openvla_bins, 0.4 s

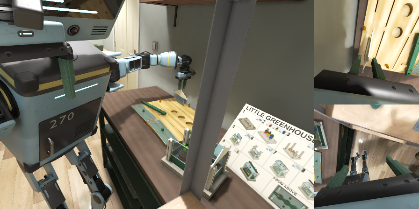R -198 -3 279, -7 89 44, -50 35 -79, 110. L 187 -127 1296, -6 89 44, -87 17 -47, 30. Base. Camera 600, 7 -89 -44

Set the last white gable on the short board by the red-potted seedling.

128 128 128 128 128 128 255 127 144 136 128 128 128 71 128 128 128
